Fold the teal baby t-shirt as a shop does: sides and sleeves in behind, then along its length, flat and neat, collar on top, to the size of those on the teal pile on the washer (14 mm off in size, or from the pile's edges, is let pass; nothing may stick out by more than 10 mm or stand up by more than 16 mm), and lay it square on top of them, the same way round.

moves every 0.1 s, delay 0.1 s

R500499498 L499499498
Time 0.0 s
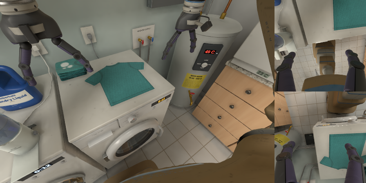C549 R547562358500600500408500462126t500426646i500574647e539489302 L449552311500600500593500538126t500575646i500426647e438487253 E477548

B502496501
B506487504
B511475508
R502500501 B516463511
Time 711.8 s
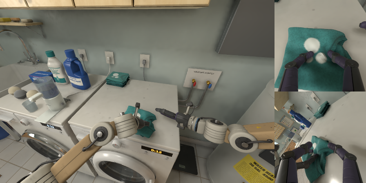C537 R533607349430526567558575532039t500471646i500527647e625556284 L505620346521571567595500470034t500526646i500476646e439596271 E491536

B498497501
B498496501
B498495501
B497494501
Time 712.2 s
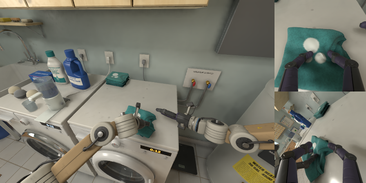C537 R533607349430526567558575532039t500471646i500527647e624557285 L505619346521571567595500470035t500526646i500474647e439596271 E491536

B497493501
Li500501499 B496492501
B496492501
B496491501
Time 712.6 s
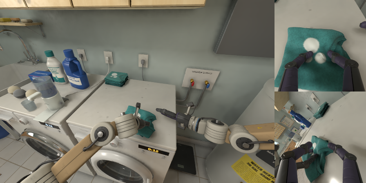C537 R533607349430526567558575532039t500471646i500527647e625556284 L505620346521571567595500470035t500526646i500474647e439596271 E491536

B496491501
B495491502
B495490502
Lt500501500 B495490501
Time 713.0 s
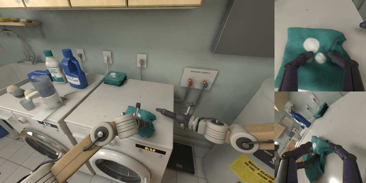C537 R533607349430526567558575532039t500471646i500527647e625556284 L505620346521571567595500470035t500526646i500474646e439596271 E491536

B495490501
B495490502
B496490502
B496490501
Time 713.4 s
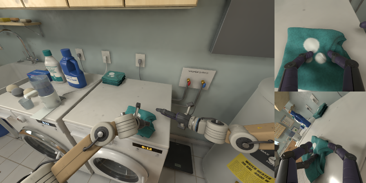C537 R533607349430526567558575532039t500471646i500527647e624557285 L505620346521571567595500470035t500526646i500474646e438596271 E491536

B495490501
B495490502
B495490502
B496491501
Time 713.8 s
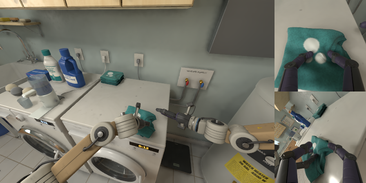C537 R533607349430526567558575532039t500471646i500527647e624557285 L505619346521571567595500470035t500526646i500474646e438596271 E491536

B496492501
B496492501
Li500501501 B496492501
B497493501
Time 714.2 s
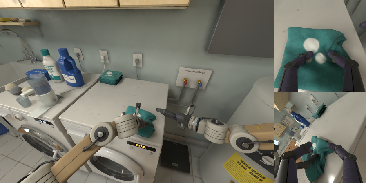C537 R533607349430526567558575532039t500471646i500527647e625557285 L505620346521571567595500470035t500526646i500474646e439596271 E491536

B497494501
B498495501
B498495501
B498496500
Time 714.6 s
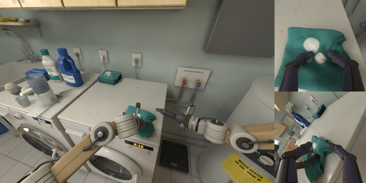C537 R533607349430526567558575532039t500471646i500527647e624557285 L504619346521571567595500470035t500526646i500474647e439596271 E491536

Li500501499 B498497500
hold
Li500501499
hold
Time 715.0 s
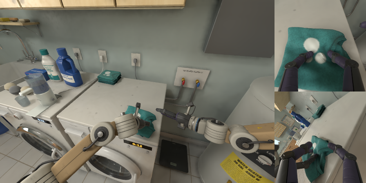C537 R533607349430526567558575532039t500471646i500527647e624557285 L504619346521571567595500470034t500526646i500475647e438596271 E491536

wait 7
Li500500501
hold
hold
hold
L499499499
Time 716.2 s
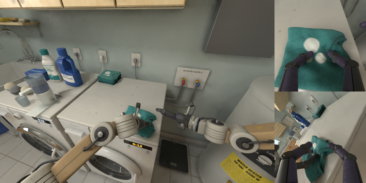C537 R533607349430526567558575532039t500471646i500527647e624557285 L505619346521571567595500470035t500526646i500475647e438596271 E491536

hold
Lt500500501i500499500
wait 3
R498498500 L498499499
R496498501500499500500 L496499501500499500500t500500499i500500499 B499500497
R493498503 L493499502500498500500 B497501493
R490499505500498500500 L490499503500498500500 B495501489
R486498508500497500500 L486499504500497500500i500499500 B494501485
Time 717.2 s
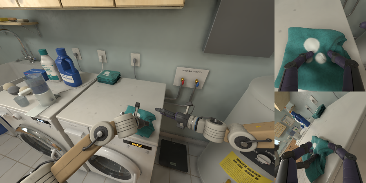C537 R531607350429526566558575532039t500471646i500527647e623557285 L503619346520571567596500471034t500526646i500475646e438596271 E491536

R484498509500496500500 L484499506500496500500 B493501482
R482498510500496500500 L483499507500496500500 B492502481
R480498511501496500500 L481499507500496500500i500499501 B491502479
R479498511501496499500 L480498506501496500500t500498500i500502500 B492502478
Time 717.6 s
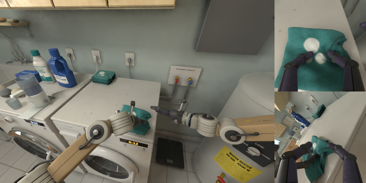C537 R524607355426526562555575536039t500471646i500527647e617557290 L496619350517572568597500476035t500526646i500474646e435596271 E491536

R480499511500496499500 L480498507501495500500t500495499i500507499 B491501477
R480498510500496500500 L480499507500495500500t500493499i500510498 B491501478
R482498509500496500500 L482499505500496500500t500495499i500507499 B492502480
R483499507500496500500 L485499503500497500500i500503500 B493502482
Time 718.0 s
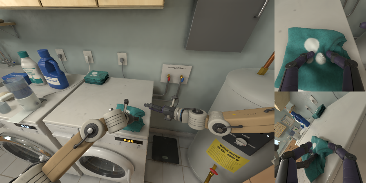C537 R517607359423526558554575539039t500471646i500527647e612557296 L489619353513571569598500482026t500522645i500479645e432596271 E491536

R485499507 L486499503500497500500t500499500 B494501484
R489498504500498500500 L490499502500498500500i500500501 B495501488
R493498502 L493499501 B497501492
R496498500 L495499500500499500500t500500501i500499500
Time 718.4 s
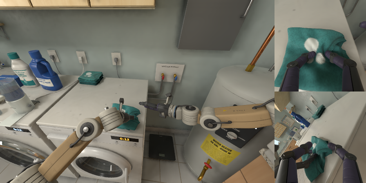C537 R511607362420525554552575541039t500471646i500527647e607558299 L484619354510572569599500485022t500520645i500481646e431597270 E491536

hold
R499499499
hold
hold
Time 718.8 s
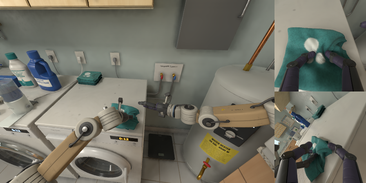C537 R510607363420526554552575541039t500471646i500527647e606558299 L483619355509572569599500486023t500520646i500480646e430597270 E491536

R506499499499502502500 L502499498
R514499499497504504500 L505499498t500502500i500498501
R518500499497504505500 L508498498t500505500i500495501
R516501499497504505500 L508498498t500507500i500495500
R518503498497505505500 L508499498t500506500i500495500
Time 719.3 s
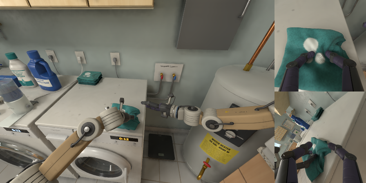C537 R516607362421523557549579536039t500471646i500527647e611559296 L486619354510572569599500486029t500523646i500477647e433596270 E491536

R520502497497505506500 L511498497t500505500
R505498497500500501500 L505497497i500496501 B500500500
hold
Lt500499500
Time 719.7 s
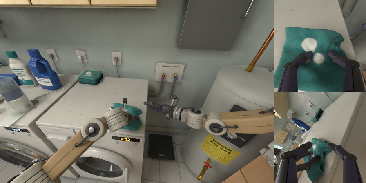C537 R518607361421522558547581534039t500471646i500527647e614560294 L489619353509572569599500486039t500528646i500473647e435595270 E491536

hold
hold
R502498498500500500500
R499498499
R496499500
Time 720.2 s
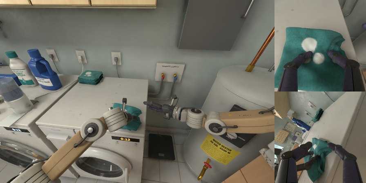C537 R517606361421522557547581534039t500471646i500527647e613560295 L489619353510572569599500486038t500527646i500472647e435595270 E491536

R495501501 Li500501500
R494500501
R496499501500500500500
hold
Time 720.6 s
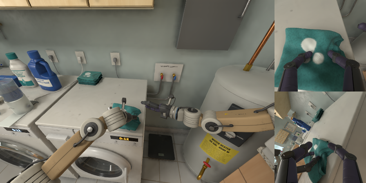C537 R514607363421522557547581534039t500471646i500527647e609561298 L487619354509572569599500486038t500527646i500472647e432596271 E491536

Li500501499
hold
E490499
E466497
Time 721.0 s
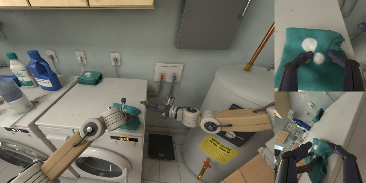C537 R513607363421522557547581534039t500471646i500527647e608561298 L487619354509572569599500486037t500527646i500474646e432596271 E491536

E432494
E399491
Li500500501 E377489
E371489
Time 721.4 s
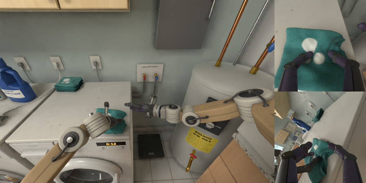C535 R475607361408522533536581546039t500471646i500527647e585561325 L452620345490572569599500515037t500527646i500474646e423596250 E475534

E383490
E413492
hold
hold
